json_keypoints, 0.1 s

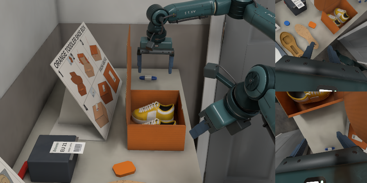R 529 -371 137, 1 -7 -100, 100 6 1, 100. L 391 125 226, 41 -45 -79, -74 -68 0, 46. Base. Camera 476 757 655, 9 -87 -48, -99 -11 0
{"right": {"points": [527.2, -362.3, 256.6, 468.8, -374.4, 136.5, 588.7, -367.8, 137.5]}, "left": {"points": [341.7, 179.7, 320.9, 366.8, 103.1, 226.2, 415.5, 147.6, 226.0]}, "base": [0.0, 0.0, 0.000]}

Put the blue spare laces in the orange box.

{"right": {"points": [536.2, -412.1, 242.3, 478.4, -434.2, 123.2, 598.4, -428.5, 124.5]}, "left": {"points": [341.8, 179.7, 321.0, 366.9, 103.0, 226.2, 415.5, 147.6, 226.0]}}
